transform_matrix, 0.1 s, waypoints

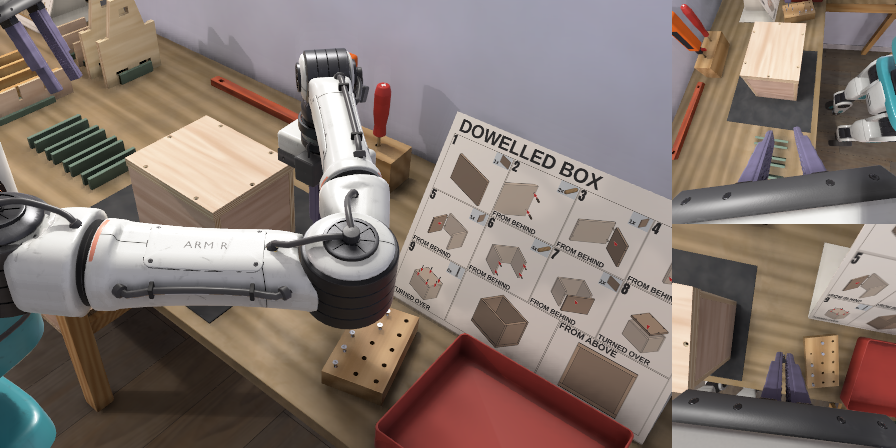R 447 -329 138, 0 0 -100, -10 -99 0, 7. L 452 189 231, 7 -43 -90, -99 -14 -1, 37. Base. Camera -192 -743 812, 65 40 -65, 54 -84 1
right matrix: 0.995 -0.101 0.002 0.447 -0.101 -0.995 -0.003 -0.329 0.002 0.003 -1.000 0.138; gripper: 0.007
left matrix: 0.121 -0.990 0.070 0.452 -0.892 -0.139 -0.431 0.189 0.436 -0.011 -0.900 0.231; gripper: 0.037
base: 0.000 0.000 0.000

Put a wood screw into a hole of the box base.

right matrix: 0.994 -0.109 -0.002 0.465 -0.109 -0.994 0.000 -0.247 -0.002 0.000 -1.000 0.189; gripper: 0.000
left matrix: 0.110 -0.991 0.072 0.452 -0.887 -0.130 -0.443 0.190 0.449 -0.015 -0.894 0.231
